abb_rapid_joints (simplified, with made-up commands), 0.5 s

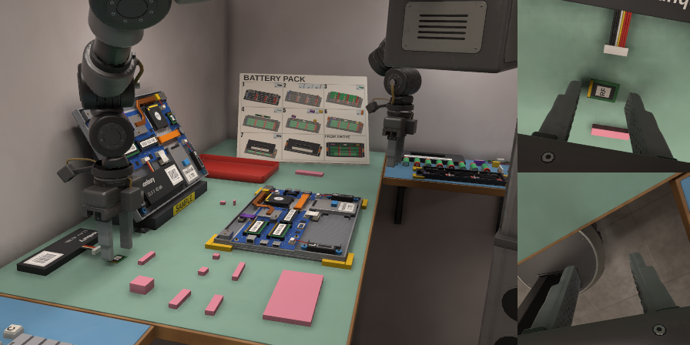R joints 75 52 -123 136 -62 -38 -16, 267 -323 898, 0 0 -100, 5 -100 0, 50. L joints 78 46 -122 81 -49 -2 -40, 499 424 844, 0 0 -100, 23 -97 0, 44. Torso joints 870. Base. Camera -176 976 1222, 54 -80 -27, -82 -57 3
T_ROB_R: MoveAbsJ [74.8,52.2,-123.3,136.1,-61.7,-38.2,-16.1], v10, fine, tool0;
T_ROB_R: g_MoveTo 49.9;
T_ROB_L: MoveAbsJ [78.3,45.7,-121.5,81.0,-49.4,-2.2,-39.7], v10, fine, tool0;
T_ROB_L: g_MoveTo 44.4;
Set_torso [869.8];
Set_base [0.0,0.0,0.0];

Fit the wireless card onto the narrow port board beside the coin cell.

T_ROB_L: MoveAbsJ [76.7,45.2,-121.4,79.8,-48.0,-2.9,-39.7], v30, fine, tool0;
